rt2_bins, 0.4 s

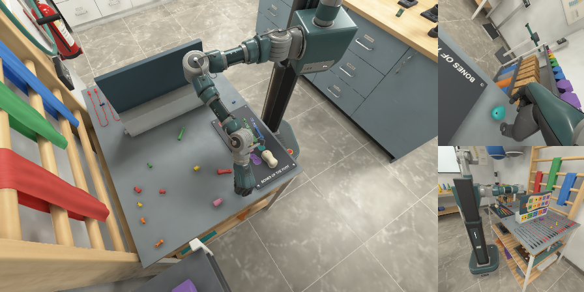R 525 -398 848, 11 -31 -94, 95 31 1, 28, tips 15 17 124, 15 77 126, 7 43 74, -10 40 66, -22 39 59. Base. Camera 781 -508 1692, -48 6 -88, 16 99 -2

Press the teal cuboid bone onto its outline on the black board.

0 129 124 128 170 143 178 181 128 128 128 128 128 128 128 128 128 128 128 128 128 128 128 128 128 128
